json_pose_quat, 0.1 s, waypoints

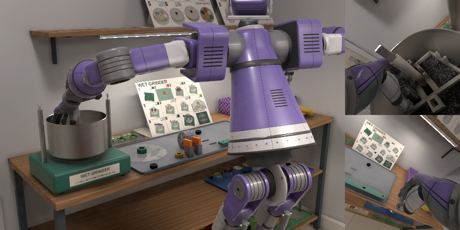R 378 -423 292, 0 0 -100, 99 15 0, 16, tips 15 31 124, 23 62 126, 7 62 125, -10 40 66. L 317 603 180, -4 13 -99, -96 -28 0, 83, tips 15 2 124, 21 -97 126, 4 -97 126, -12 -96 121. Base. Camera -1098 742 610, 90 -36 -26, -37 -93 0
{"right": {"position": [0.378, -0.423, 0.292], "rotation": [0.001, 0.654, 0.757, -0.002], "gripper": 0.016, "thumb": [0.015, 0.031, 0.124], "index": [0.023, 0.062, 0.126], "middle": [0.007, 0.062, 0.125], "ring": [-0.010, 0.040, 0.066]}, "left": {"position": [0.317, 0.603, 0.180], "rotation": [0.042, -0.799, 0.597, 0.056], "gripper": 0.083, "thumb": [0.015, 0.002, 0.124], "index": [0.021, -0.097, 0.126], "middle": [0.004, -0.097, 0.126], "ring": [-0.012, -0.096, 0.121]}, "base": [0.000, 0.000, 0.000]}

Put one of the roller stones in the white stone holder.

{"right": {"rotation": [0.000, 0.651, 0.759, 0.000], "index": [0.023, 0.062, 0.125]}, "left": {"position": [0.317, 0.603, 0.197], "rotation": [0.046, -0.796, 0.601, 0.061], "gripper": 0.087, "thumb": [0.015, 0.005, 0.124], "index": [0.021, -0.099, 0.126], "middle": [0.004, -0.100, 0.126], "ring": [-0.012, -0.100, 0.121]}}
